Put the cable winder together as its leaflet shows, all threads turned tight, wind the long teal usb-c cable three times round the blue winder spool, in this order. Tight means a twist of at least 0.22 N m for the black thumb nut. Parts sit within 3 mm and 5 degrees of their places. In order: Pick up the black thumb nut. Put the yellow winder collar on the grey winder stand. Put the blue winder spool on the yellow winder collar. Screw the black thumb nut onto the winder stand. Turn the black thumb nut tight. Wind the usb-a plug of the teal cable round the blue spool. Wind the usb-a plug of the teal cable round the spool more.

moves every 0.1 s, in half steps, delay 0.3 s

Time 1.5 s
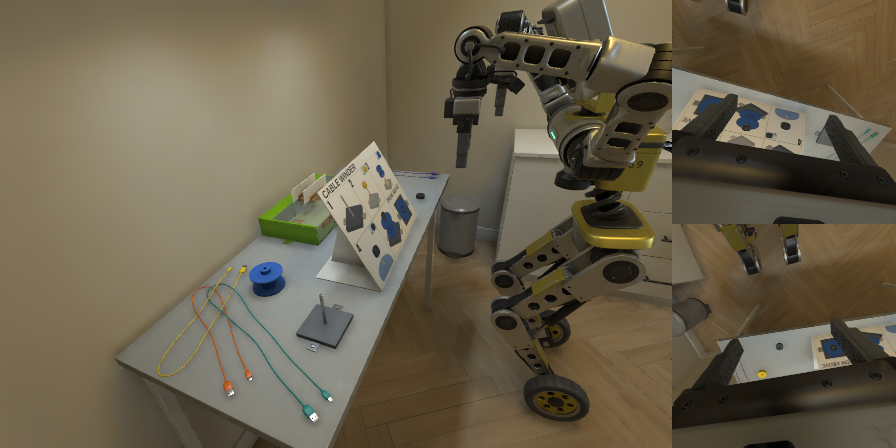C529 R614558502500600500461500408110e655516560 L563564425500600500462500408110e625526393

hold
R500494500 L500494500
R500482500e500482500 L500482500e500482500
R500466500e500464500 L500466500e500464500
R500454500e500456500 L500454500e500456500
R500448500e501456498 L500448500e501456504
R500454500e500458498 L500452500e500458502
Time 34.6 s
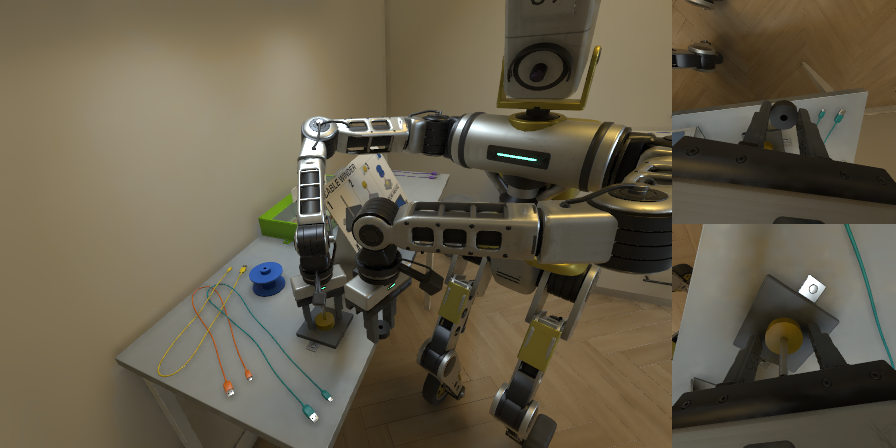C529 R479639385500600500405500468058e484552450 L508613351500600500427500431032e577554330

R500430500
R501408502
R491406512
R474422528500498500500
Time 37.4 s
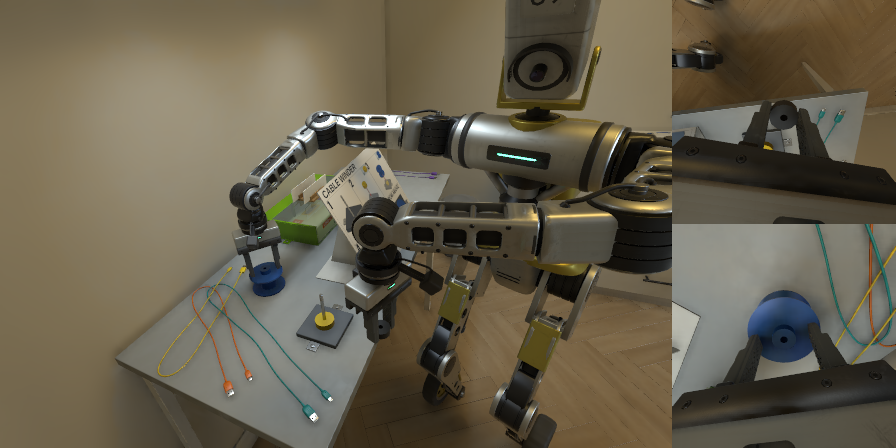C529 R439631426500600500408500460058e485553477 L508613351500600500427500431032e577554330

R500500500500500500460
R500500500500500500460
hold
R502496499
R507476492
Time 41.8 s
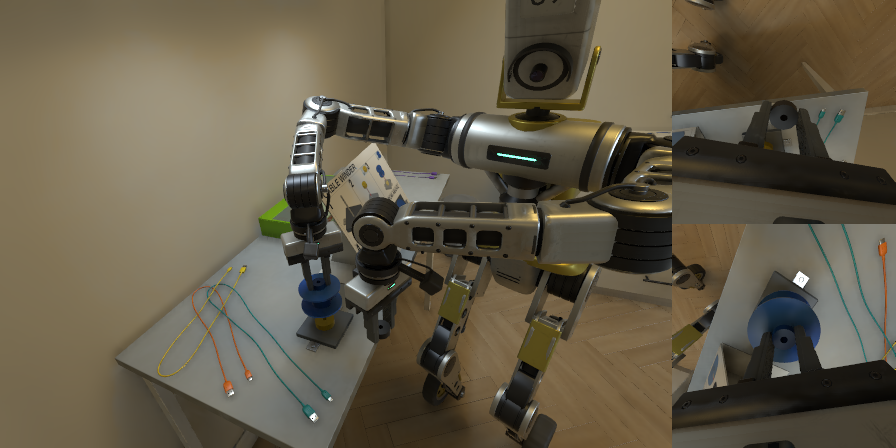C529 R479613385501600500405501468027e485541455 L508613351500600500427500431032e577554330

R500544500
R500538500
R500528500
R500514500
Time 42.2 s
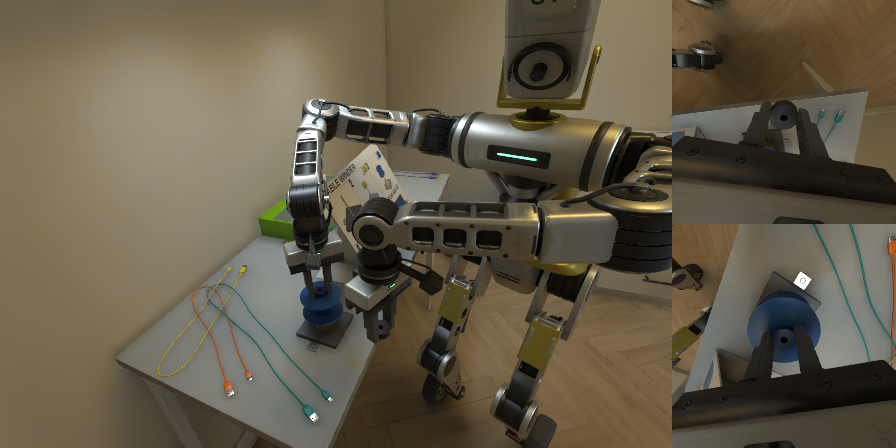C529 R479619385500600500405500468027e485542454 L508613351500600500427500431032e577554330

hold
hold
R500500500500500500513 L524498489
R500496500 L550498476
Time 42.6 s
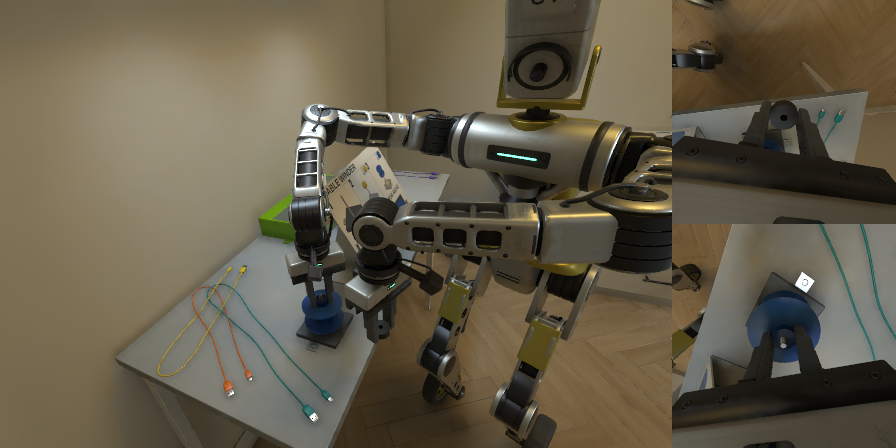C529 R479624385500600500405500468027e484545453 L508613351500600500427500431032e577554330

R502478499 L572496462
R503454500 L585494457
R504430502 L591492457
R506416501 L592494456
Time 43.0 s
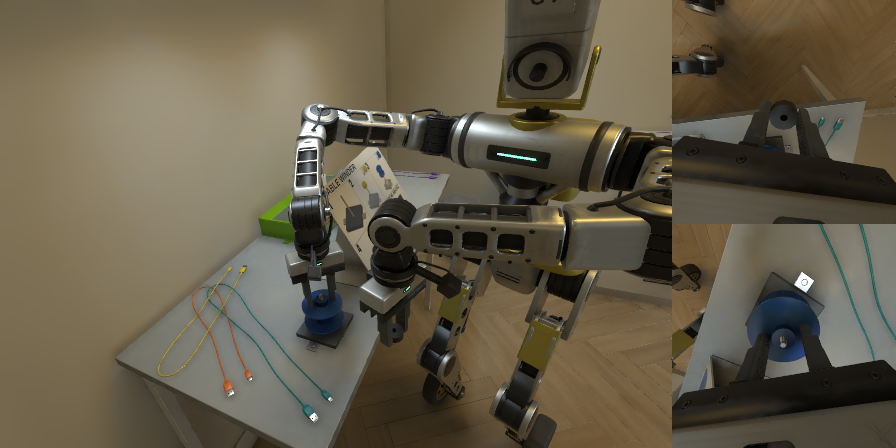C529 R479624385500600500405500468040e484545453 L515613348499600500427499431032e581554325

R510412503e511460511 L592494456
R514412505e514456512 L592494456
R515412503 L591494454
R515412503 L591494454
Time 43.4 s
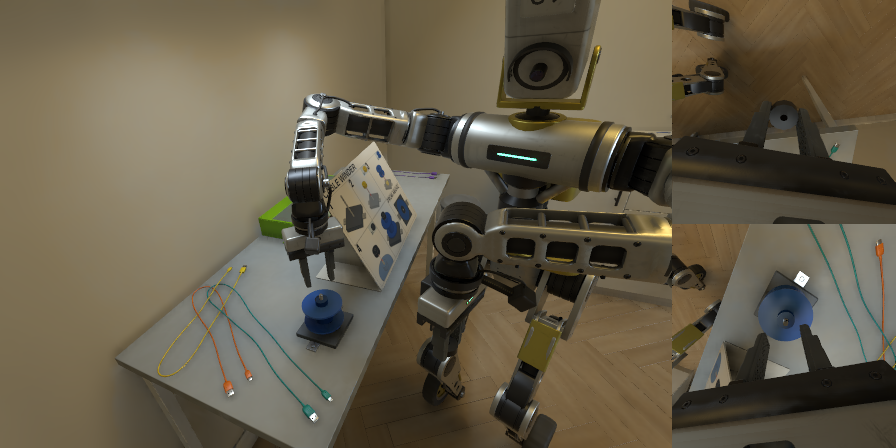C529 R480608385500600500405500468040e485539456 L535612338499600500427499431032e600552312

R515412503 L591494454
R516412505 L592494456
R518412504 L592494456
R515416503 L588494457
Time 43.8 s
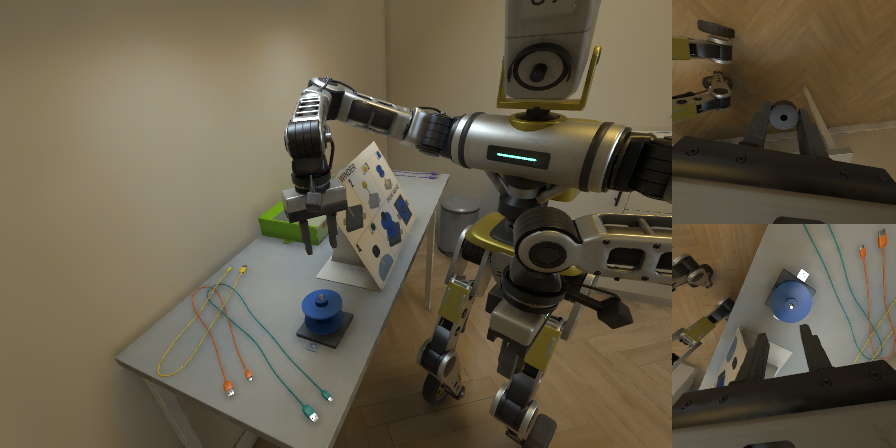C529 R483588386500600500405500468040e488531458 L556610328499600500427499431032e621552305

R512434503e516470498 L569496464
R508456501 L547498476
R503478500 L524500489
hold
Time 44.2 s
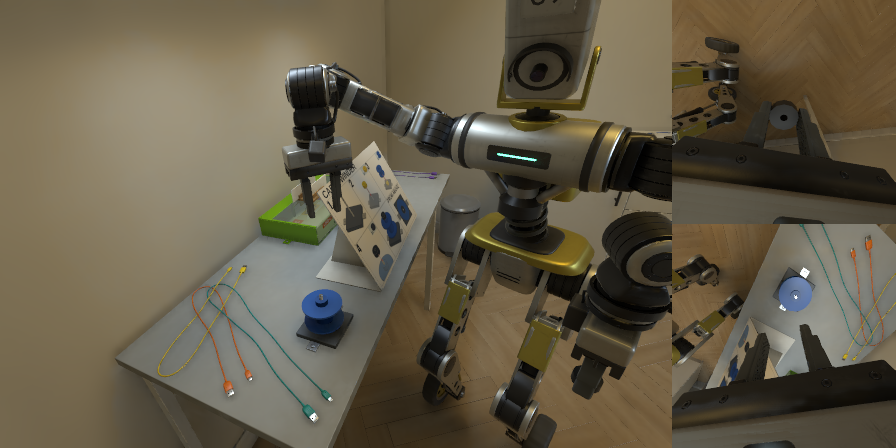C529 R487569387500600500405500468040e492524459 L576609319499600500427499431032e645554305

hold
hold
hold
B500500495
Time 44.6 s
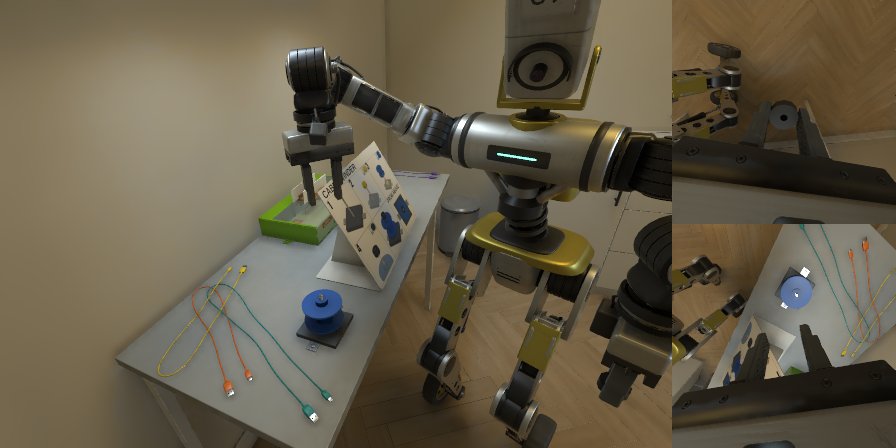C529 R488565387500600500405500468040e493521458 L580609317500600500427500431032e652554306

B501500486
B503500476
R498500501 L497500500 B505500467
R498500501 L497500500 B506500458
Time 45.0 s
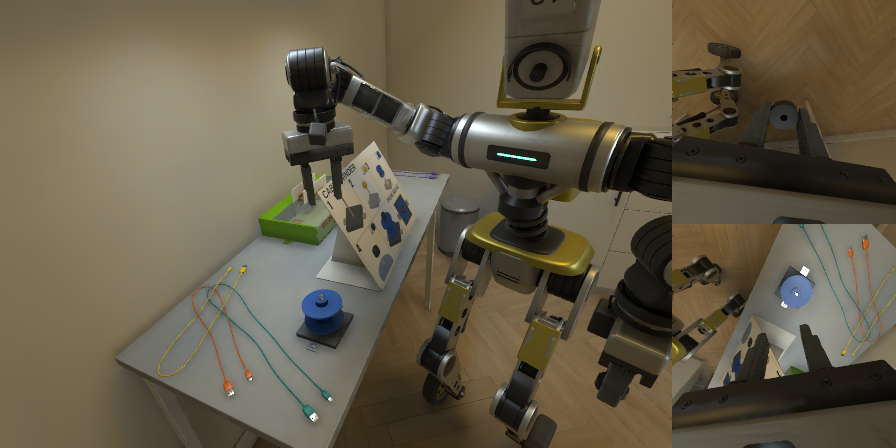C529 R487565389500600500405500469040e493521459 L579609317500600500427500432032e651554306

B507500450
R500500503 B508499443
B509499437
L499500502 B510499432
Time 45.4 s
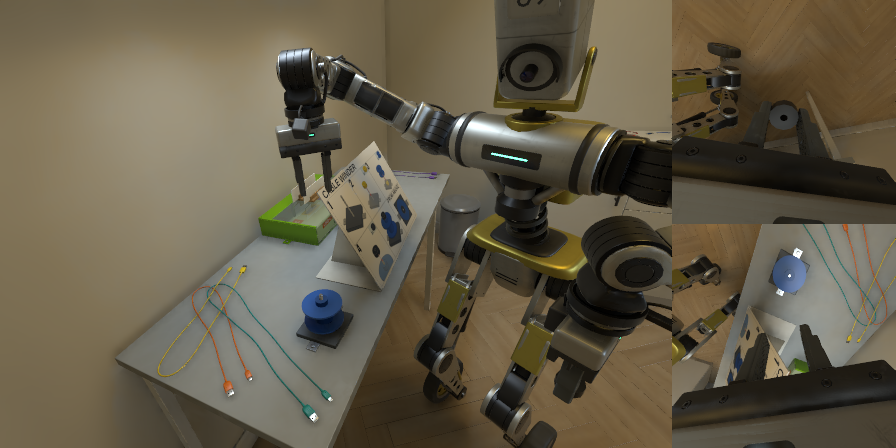C529 R482565401500600500402500480040e496521468 L565609319500600500419500441032e637554301

B511500427
B511500424
R499500502 B511499422
B511499421
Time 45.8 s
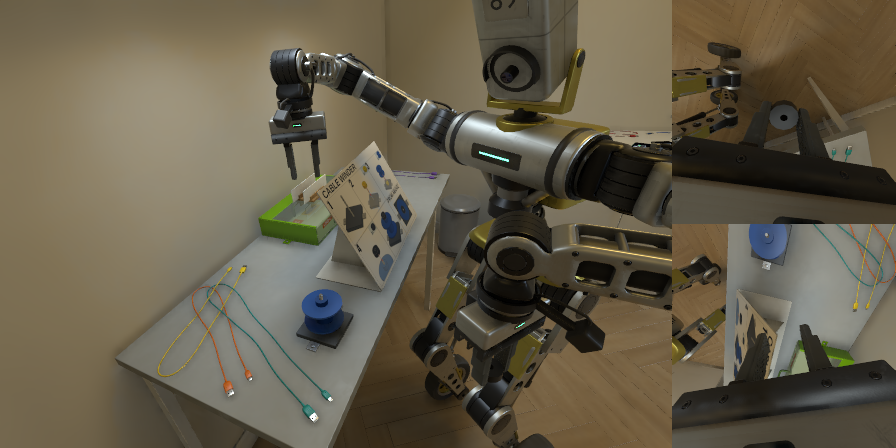C529 R476565423500600500400500500040e502521487 L540609327500600500409500458032e609554295

L499498502 B511499422
B510499424
B510499427
L500500500 B510499430
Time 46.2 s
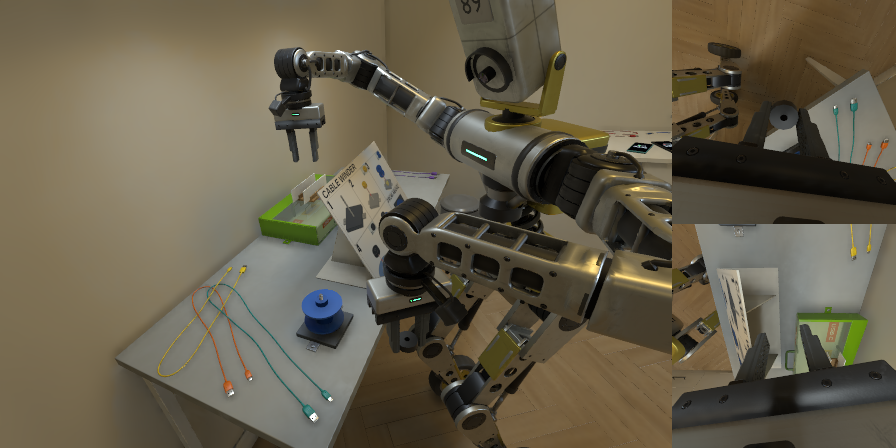C529 R474565452500600500403500524040e515521506 L514609343500600500402500481032e573554294

B509500436
R500500498 B508500442
B507500449
L500500498 B506500457
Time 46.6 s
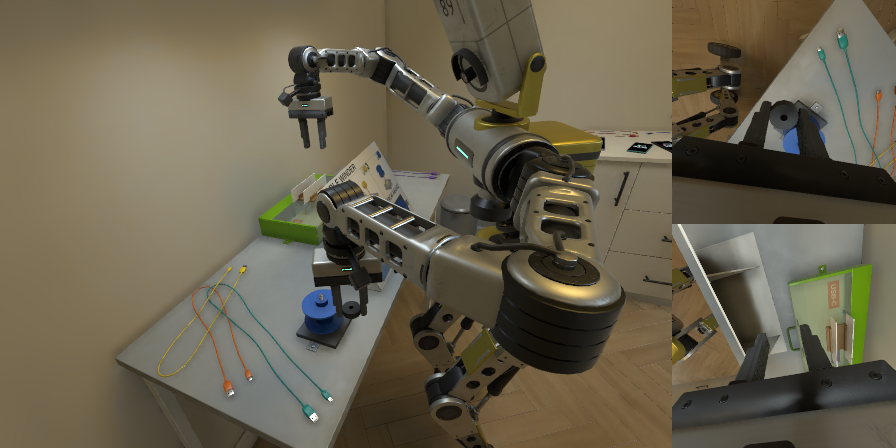C529 R479565478500600500411500545040e532521522 L493609362500600500400500503032e540554303

B505500466
R500500498 L502500498 B504500476
B502500485
R498500498 L500500498
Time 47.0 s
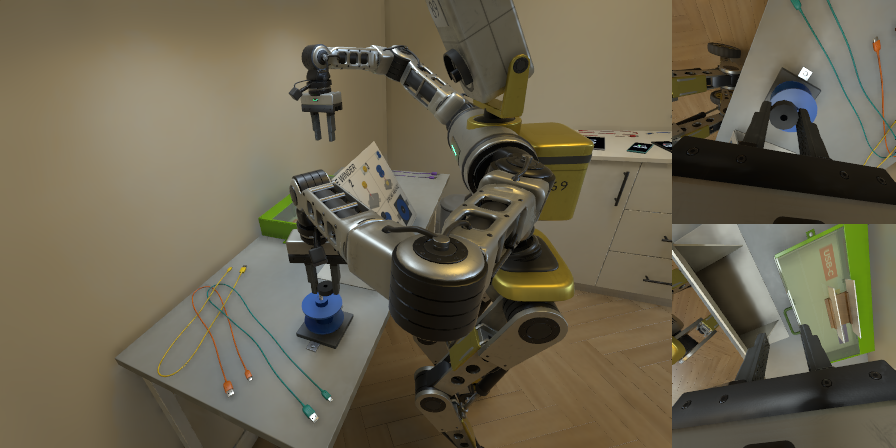C529 R486565493500600500419500558040e545521530 L483609377500600500402500518032e518554312

hold
hold
hold
hold
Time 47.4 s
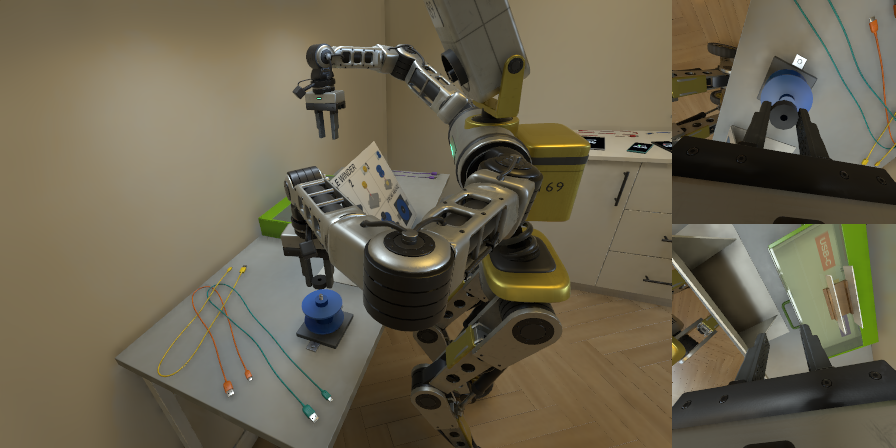C529 R488565497500600500421500561040e550521532 L480609381500600500402500522032e511554316

L499504510500494500500
L495510520500488500500
L492512529500482500500
L492512531500480500500
L494512526500482500500
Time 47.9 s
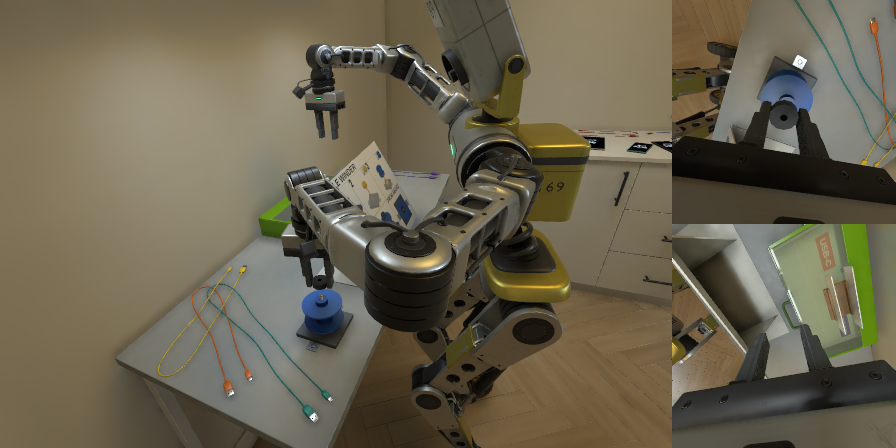C529 R488565497500600500421500561040e550521532 L480609382500600500402500520032e511554316

L495510518500488500500
L497504510500494500500
hold
hold
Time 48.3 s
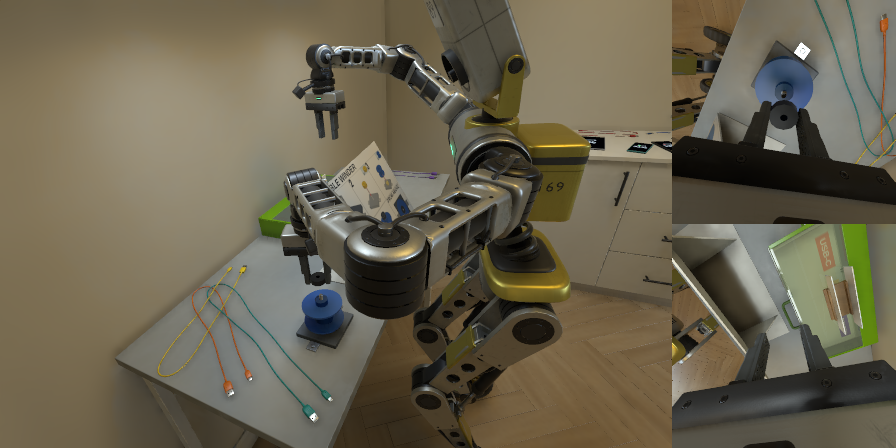C529 R488565497500600500421500561040e550521532 L479612388500600500400500506032e506555321

hold
L505514484
L506528472
L504524478
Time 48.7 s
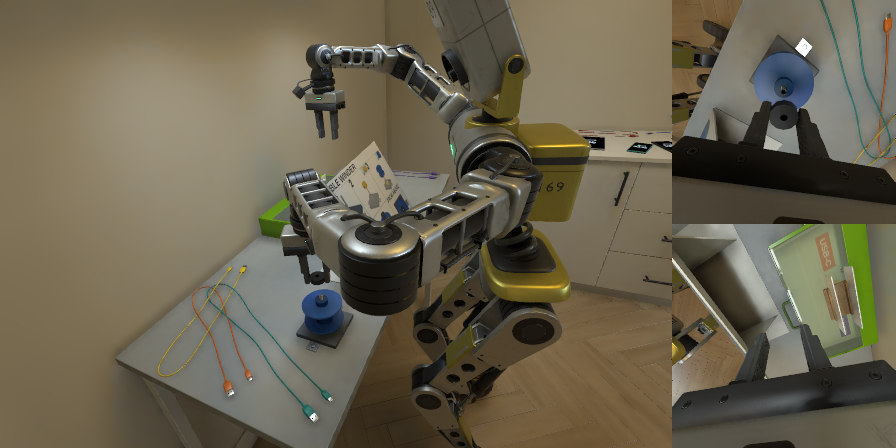C529 R488565497500600500421500561040e550521532 L478612389500600500400500504032e505555322

L501516492
L500516500
L500520500
L500514500
